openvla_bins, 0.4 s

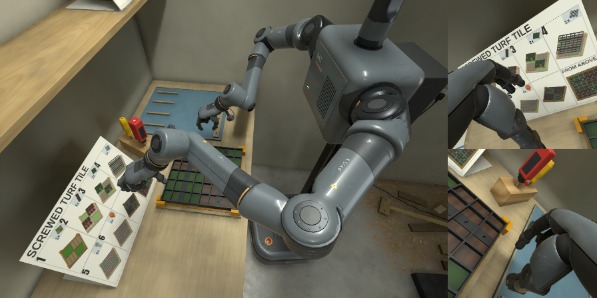R -75 -100 1025, -5 56 83, -99 -10 1, 24, tips 17 17 124, 26 72 125, 6 44 75, -13 40 67. L -239 105 699, -1 62 79, 99 -11 9, 94, tips 17 8 123, 29 -101 125, 6 -103 125, -13 -40 67. Base. Camera 1726, 0 -63 -77

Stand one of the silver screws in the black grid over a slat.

152 118 195 167 129 147 27 128 131 127 127 121 126 128 128 128 128 129 127 128 128 128 128 128 128 250 128 128 128 128 128 128 128 128 128 128 128 128 128 128 128
